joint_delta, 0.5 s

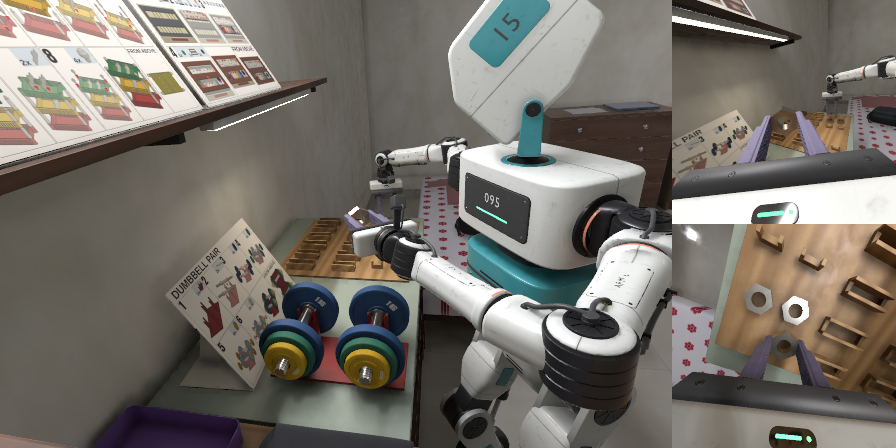R joints 97 120 -105 65 -88 81 -129, 71 -768 47, 2 1 -100, 96 -28 1, 44. L joints 90 33 -92 115 -20 7 -72, 385 -158 344, 2 -100 -8, -100 -2 -1, 44. Torso joints 353. Base. Camera 638 640 695, -22 -89 -40, -96 28 -10

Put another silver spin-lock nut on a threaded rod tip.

R490551617678568596590486 L501501501500500500500486 B500500500
